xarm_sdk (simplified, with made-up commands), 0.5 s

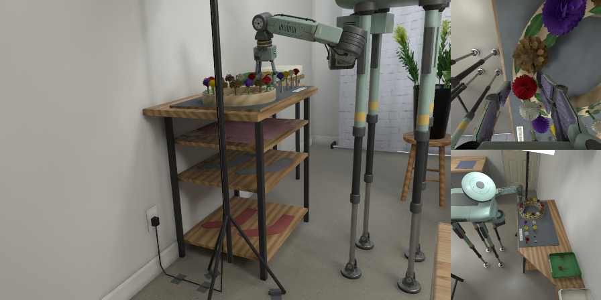R 468 291 953, 5 -19 -98, 100 3 4, 56. Base. Camera -249 1802 1130, 51 -81 -28, -85 -52 -6
arm.set_servo_cartesian([468.5, 291.5, 952.5, 177.4, 10.8, 91.0])
arm.set_gripper_position(397)
base.move(0.0, 0.0, 0.0)

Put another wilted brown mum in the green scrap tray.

arm.set_servo_cartesian([472.0, 318.5, 1005.4, 178.4, 6.3, 85.7])
